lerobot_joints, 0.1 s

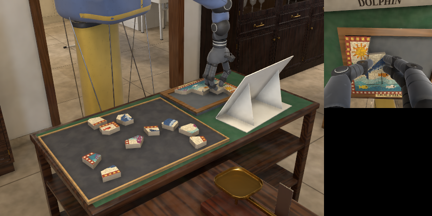R joints 99 29 -126 98 -58 4 -92, 770 -174 58, 0 0 -100, -35 -94 0, 25, tips 0 -24 177, 15 22 178, -15 24 178. Torso joints 777. Camera 1422 -1536 710, -51 73 -46, 82 57 -2
{"j1.pos": 99.2, "j2.pos": 29.1, "j3.pos": -125.6, "j4.pos": 98.0, "j5.pos": -58.3, "j6.pos": 3.7, "j7.pos": -92.3, "grip.pos": 16, "thumb_x.pos": 0.0, "thumb_y.pos": -24.1, "thumb_z.pos": 176.6, "index_x.pos": 15.2, "index_y.pos": 21.9, "index_z.pos": 178.3, "middle_x.pos": -15.2, "middle_y.pos": 24.1, "middle_z.pos": 178.4, "t1.pos": 777.0}

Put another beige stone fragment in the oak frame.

{"j1.pos": 98.9, "j2.pos": 29.1, "j3.pos": -125.6, "j4.pos": 98.2, "j5.pos": -58.1, "j6.pos": 3.3, "j7.pos": -92.1, "grip.pos": 6, "thumb_x.pos": 0.0, "thumb_y.pos": -11.3, "thumb_z.pos": 171.9, "index_x.pos": 15.2, "index_y.pos": 12.0, "index_z.pos": 175.1, "middle_x.pos": -15.2, "middle_y.pos": 13.1, "middle_z.pos": 174.7, "t1.pos": 777.0}
